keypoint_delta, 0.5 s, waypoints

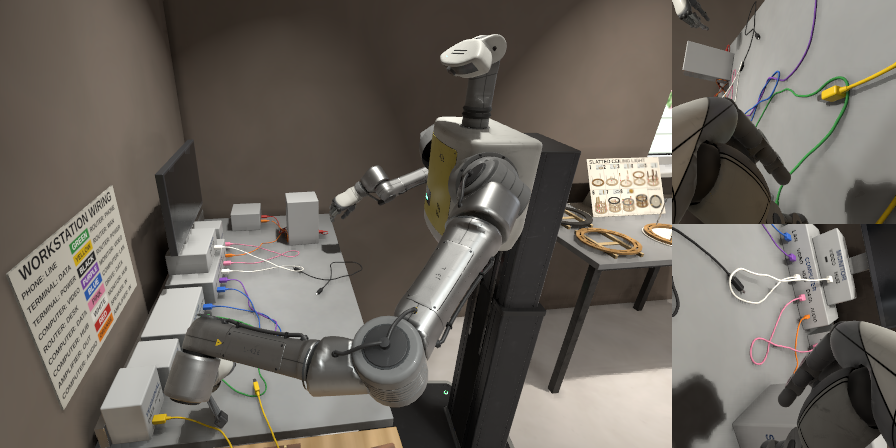R 18 633 1422, -27 85 46, -86 0 -51, 19, tips 15 26 134, 16 76 135, 7 47 80, -11 44 71. L -283 693 621, -50 83 24, -43 0 -90, 16, tips 15 -28 134, 16 -74 136, 7 -47 80, -11 -43 71. Base. Camera 776, 1 42 91, 100 -1 0

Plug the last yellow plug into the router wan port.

R500500500504500503497500498t500500500i500499500m500500500r500500499 L547503512535501568573501545t500500500i500500500m500500500r500500500 B500500500
